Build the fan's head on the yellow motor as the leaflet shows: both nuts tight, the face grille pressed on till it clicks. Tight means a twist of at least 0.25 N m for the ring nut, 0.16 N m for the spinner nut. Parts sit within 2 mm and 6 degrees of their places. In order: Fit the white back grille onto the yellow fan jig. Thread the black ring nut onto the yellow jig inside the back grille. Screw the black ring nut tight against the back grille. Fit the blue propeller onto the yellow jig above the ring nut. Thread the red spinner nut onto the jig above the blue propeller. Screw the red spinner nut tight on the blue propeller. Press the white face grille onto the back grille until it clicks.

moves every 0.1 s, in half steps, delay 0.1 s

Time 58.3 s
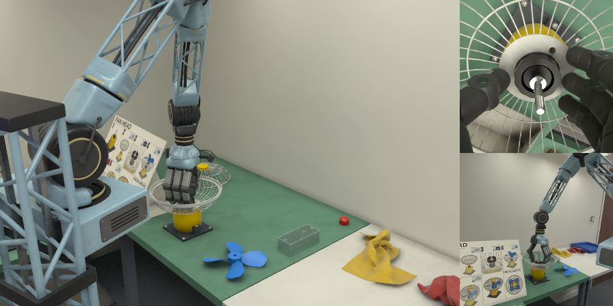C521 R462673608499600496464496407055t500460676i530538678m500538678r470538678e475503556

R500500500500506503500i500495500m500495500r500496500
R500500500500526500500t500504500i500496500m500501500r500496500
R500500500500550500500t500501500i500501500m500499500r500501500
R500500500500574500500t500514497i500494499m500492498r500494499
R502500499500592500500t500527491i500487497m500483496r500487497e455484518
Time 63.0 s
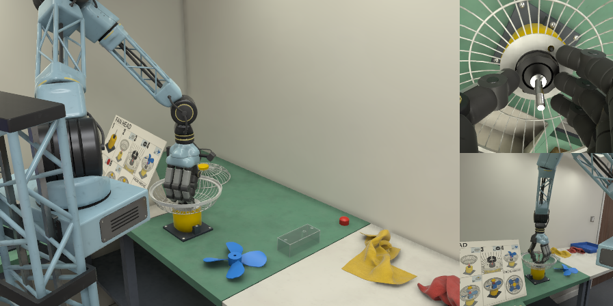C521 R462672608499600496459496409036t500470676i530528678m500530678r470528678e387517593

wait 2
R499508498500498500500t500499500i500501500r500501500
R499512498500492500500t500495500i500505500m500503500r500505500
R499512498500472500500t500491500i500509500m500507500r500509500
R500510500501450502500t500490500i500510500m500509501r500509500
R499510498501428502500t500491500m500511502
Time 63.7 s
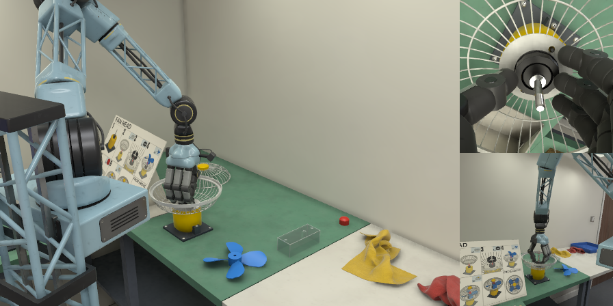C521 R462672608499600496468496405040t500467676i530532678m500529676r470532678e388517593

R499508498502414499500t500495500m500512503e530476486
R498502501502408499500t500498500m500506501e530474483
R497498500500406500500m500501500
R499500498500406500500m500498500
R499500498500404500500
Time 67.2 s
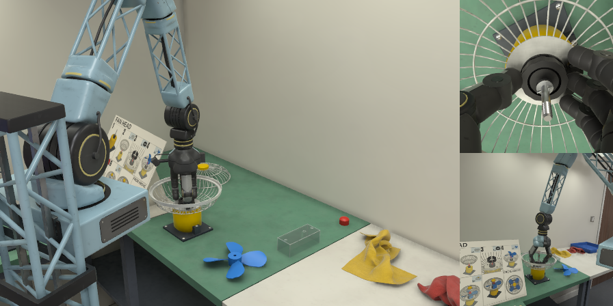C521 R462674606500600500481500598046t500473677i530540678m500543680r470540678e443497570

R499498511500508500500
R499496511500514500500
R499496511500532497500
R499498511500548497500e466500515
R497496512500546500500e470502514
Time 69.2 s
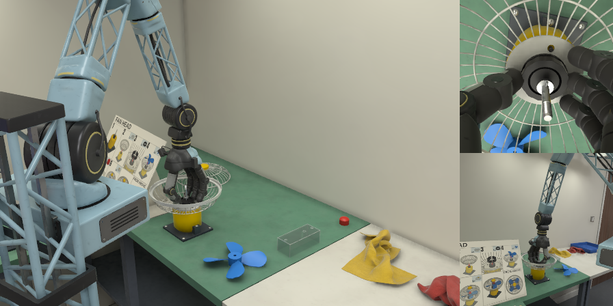C521 R460674606499600499568501573045t500474677i530540678m500543680r470540678e430498576

R501500502500496500500
hold
hold
hold
R505500503498500501500
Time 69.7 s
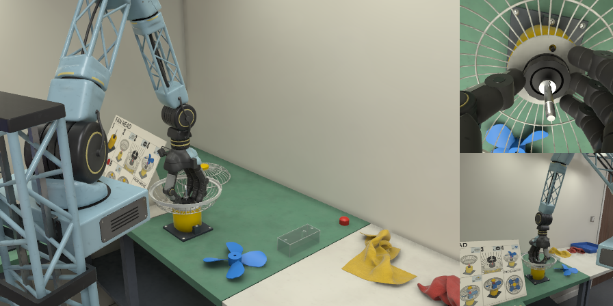C521 R459674606500600500568500573045t500476676i530540678m500545680r470540678e430498576

R507500505t500499500m500483498
R508500507t500499500m500498500
R509500508m500501500
R506500508t500503499i500501500m500503500r500501500
R506500508t500503499i500502500m500503500r500502500
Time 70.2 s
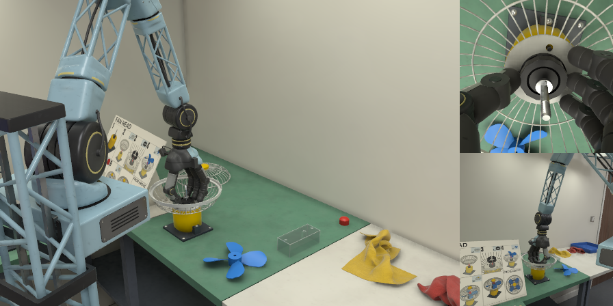C521 R460674606499600499568501573049t500471677i530540678m500543680r470540678e430498576

R509500508t500503499i500503500m500503500r500503500
R508490507t500501499i500505500m500507500r500505500
R505468503502502499500t500495498i500508500m500510499r500508500
R501446502502492499500t500491498i500507500m500506499
R496430498500472500500t500488498i500504500m500501499r500503500
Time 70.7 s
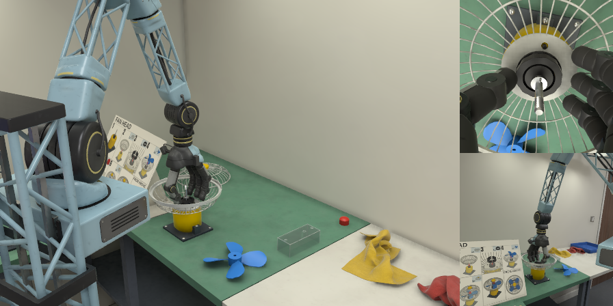C521 R461672608500600499569501573060t500467677i530546678m500551679r470545678e429497575

R496426495500456500500t500492500i500500499m500497499
R496432495500446500500t500496500i500498500m500497499r500498500
R496442495498450501500i500498500m500497500
R499452498498462501500i500497500m500497500r500497500
R500466500500474500500i500497500m500497500r500497500
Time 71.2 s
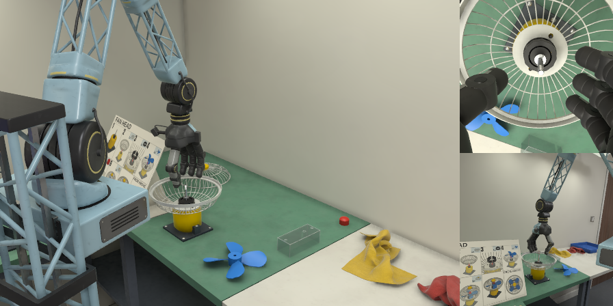C521 R460653606500600500536500593070t500457676i530548678m500550678r470547678e425485559

Ri500497500m500497500r500497500
R500498500i500497500m500497500r500497500
Ri500497500m500496500r500497500
Ri500497500r500497500
Rt500498501i500501501m500499501r500501500
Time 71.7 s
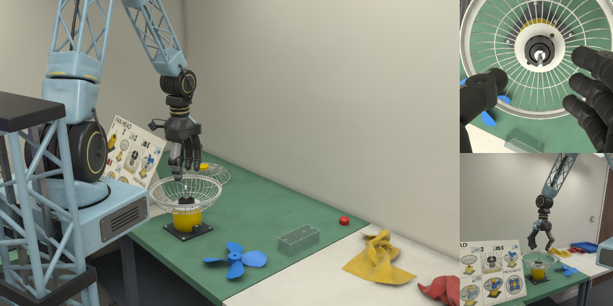C521 R460649607500600500525500597066t500457676i530544678m500546678r470543678e425483555

Rt500487504i500521503m500511503r500519502
Rt500469504i500548499m500528503r500553496
Rt500459501i500565485m500539500r500571483
Rt500464497i500557477m500533497r500552482
Ri500527486m500519496r500527485
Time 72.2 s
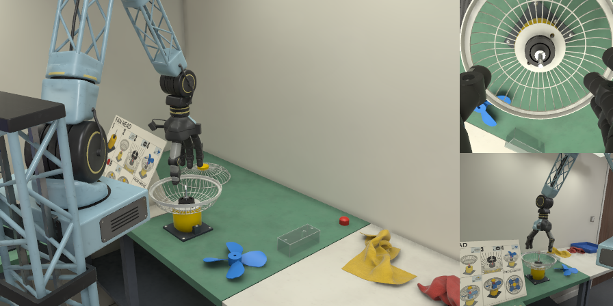C521 R460649606500600500525500597118t500430681i530589678m500571682r470593676e425483555

Rt500489496i500512491r500514489
Rt500495498i500508494
Ri500506495
R507500489500506500500t500502499i500504497m500497500
R522504470500518500500t500506500m500493500
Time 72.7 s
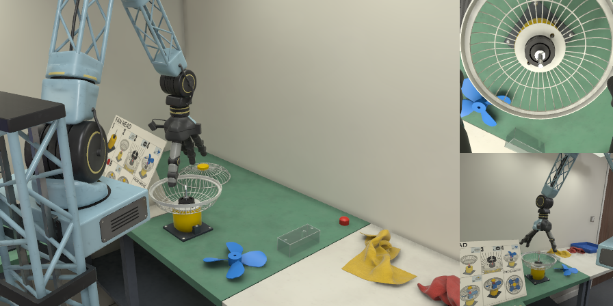C521 R460649606500600500525500597152t500408676i530623658m500590678r470624657e425483555

R538508452500534500500t500509500m500491500
R552514437500552500500t500510500m500490500
R556518429500564500500t500510500m500490500
R556518429500568500500t500508499m500490499
R551518433500568500500t500507499m500490499e518508509
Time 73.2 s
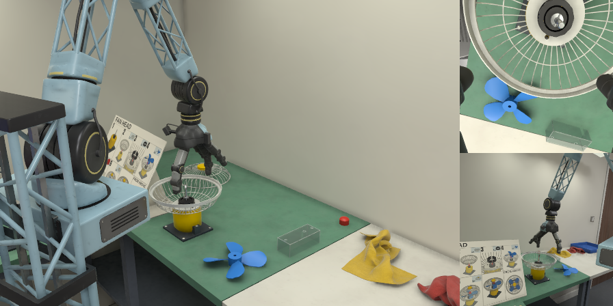C521 R471652593499600500559500581132t500420677i530625657m500576679r470624657e429483553

R548518438499568498500t500506500m500490500e516510513
R546520440497566500500t500506500m500490500e521512514
R548522441499566498500t500507500m500489501
R546526442499568498500t500509499m500489500
R543530442499568498500t500509500m500489500
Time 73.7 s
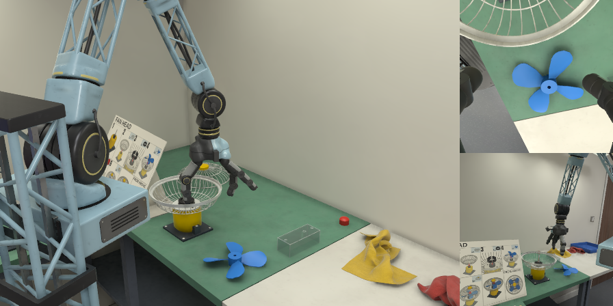C521 R484657576499600500596501529107t500430676i530625657m500560678r470624657e436485556

R545534441499568498500t500509500m500489500
R546540440500568500500t500509500m500488500
R543548445500564500500t500509500m500489500
R538554452499556498500t500509500m500495500
R528556465499546498500t500509500m500496500
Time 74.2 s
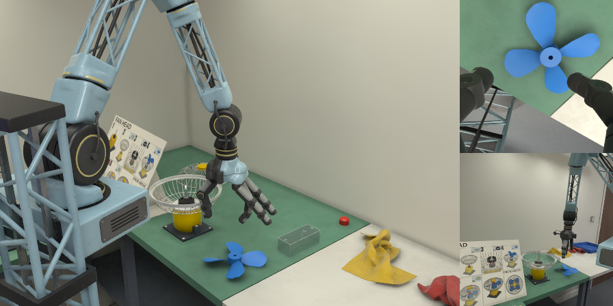C521 R496668561499600500594501465077t500442676i530625657m500543678r470624657e451493560

R515552477499534498500t500509500
R507538489500522500500t500510500
R500516497t500503500m500494499
Rt500514497i500497502m500477494r500496504
R498498501t500502500i500499500m500501500r500501500
